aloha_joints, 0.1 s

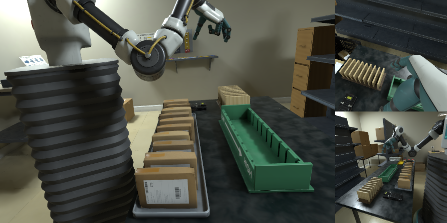R joints 35 28 114 -146 106 -127, 504 -183 1098, 13 45 -88, 88 -46 -11, 96, tips 15 -12 123, 24 105 124, 6 106 125, -10 40 66, -22 39 60. Torso joints 381. Base. Camera 39 -931 1093, 32 90 -31, 93 -36 -9
[0.618, 0.488, 1.998, -2.551, 1.844, -2.221, 1.00, 0.015, -0.012, 0.123, 0.024, 0.105, 0.124, 0.006, 0.106, 0.125, -0.010, 0.040, 0.066, -0.022, 0.039, 0.060, 0.381, 0.000, 0.000, 0.000]

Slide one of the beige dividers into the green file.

[0.606, 0.478, 1.968, -2.546, 1.786, -2.004, 1.00, 0.015, -0.012, 0.123, 0.024, 0.105, 0.124, 0.005, 0.106, 0.125, -0.010, 0.040, 0.067, -0.021, 0.039, 0.060, 0.381, 0.000, 0.000, 0.000]
